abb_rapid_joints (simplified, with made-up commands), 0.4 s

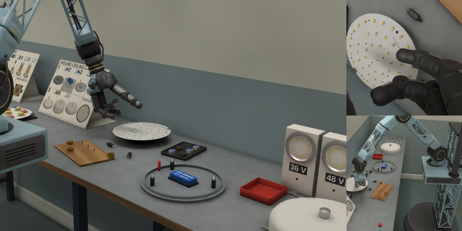R joints -23 41 3 101 -35 46 -60, 715 184 100, 13 -36 -92, -33 86 -38, 63, tips 0 -111 165, 30 -3 168, 0 -25 119, -30 -3 168. Torso joints 449. Camera -480 -1001 570, 77 58 -27, 61 -80 2
MoveAbsJ [-22.8,40.6,2.5,100.6,-34.6,46.2,-60.3], v10, fine, tool0;
g_MoveTo 63.0;
Set_thumb [0.0,-111.4,165.2];
Set_index [30.3,-3.5,167.9];
Set_middle [0.0,-25.1,118.8];
Set_ring [-30.3,-3.5,168.0];
Set_torso [449.3];

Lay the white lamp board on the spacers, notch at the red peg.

MoveAbsJ [-25.7,42.3,1.9,99.6,-38.1,45.3,-59.9], v80, fine, tool0;
g_MoveTo 64.1;
Set_thumb [0.0,-112.6,164.3];
Set_index [30.3,-3.6,167.7];
Set_middle [0.0,-25.1,118.6];
Set_ring [-30.3,-3.6,167.9];
